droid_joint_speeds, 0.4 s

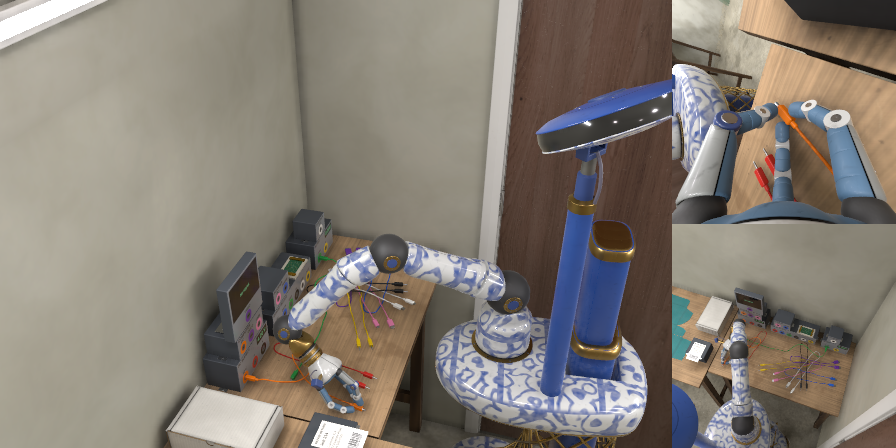R joints -16 58 4 76 24 88 28, 416 242 857, -71 24 -66, 63 -21 -75, 17, tips 0 -17 147, 15 6 146, -15 6 146. Torso joints 507. Base. Camera 140 1453 2189, 20 -82 -54, -98 -21 -4

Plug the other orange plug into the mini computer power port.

[0.00, 0.01, 0.00, 0.00, 0.00, -0.01, 0.00, 0.97, 0.000, 0.017, -0.002, -0.006, -0.004, -0.001, 0.004, -0.003, -0.001, 0.000, 0.000, 0.000, 0.000]
